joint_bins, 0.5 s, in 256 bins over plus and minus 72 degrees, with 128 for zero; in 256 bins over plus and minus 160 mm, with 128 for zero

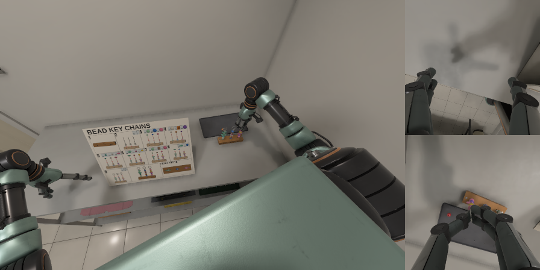R joints 9 47 107 50 -110 -86, 435 -424 927, 0 0 -100, -16 99 0, 0, tips 0 -5 145, 12 4 146, -12 5 146. L joints 24 28 83 27 -108 87, 523 420 875, 0 0 -100, 0 -100 0, 126, tips 0 75 145, 12 -74 147, -12 -74 147. Torso joints 734. Base. Camera 119 -32 1486, 52 -26 -81, -44 -90 0

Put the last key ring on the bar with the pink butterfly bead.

129 126 127 126 127 233 0 128 128 128 128 128 128 128 128 128 128 128 128 128 128 128 255 128 128 128 128 128 128 128 128 128 128 128 128 128
